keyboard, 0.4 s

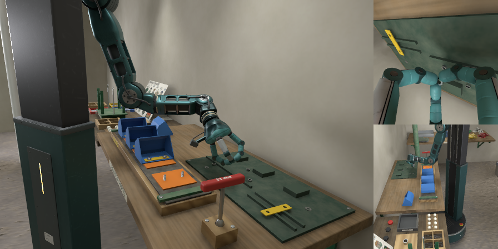R 171 318 728, 51 78 -35, 24 26 93, 7, tips 0 -6 135, 13 7 136, -13 8 136. Base. Camera 1242, 1 26 97, 100 -4 0

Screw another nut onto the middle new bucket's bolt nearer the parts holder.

> a28 r12 w9 i20 e30 l18 x7
